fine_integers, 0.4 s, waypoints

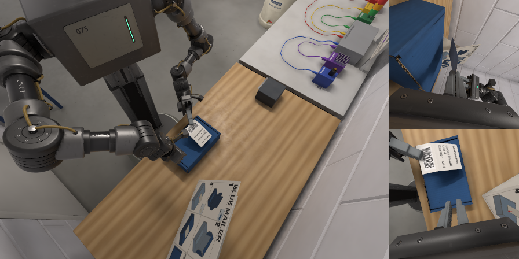R 505 31 160, -7 33 -94, 96 28 3, 12. L 402 152 134, 95 -31 -7, 8 2 100, 0. Base. Camera 776 -47 927, -38 22 -90, 53 85 -2
50506,3094,15983,-17101,-22965,-3341,1243,40177,15225,13361,13693,10423,9139,16,0,0,0

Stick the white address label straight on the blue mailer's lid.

50515,3086,15973,-17099,-22963,-3339,1243,40814,10208,13233,13704,10417,9111,38,-1,4,-1
